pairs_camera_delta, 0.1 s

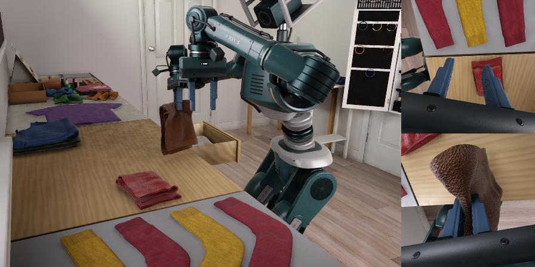R -86 -99 1388, 1 100 -3, -43 3 90, 12. L 6 -72 927, 1 96 28, -98 6 -16, 41. Base. Camera 1337, 1 -95 -30

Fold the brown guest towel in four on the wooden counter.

R: position x=+1 y=+10 z=-24 rotation rx=-2.6 ry=-0.5 rz=-1.2 grip=-5 | base forward=+0 left=+0 turn_left=+0.0
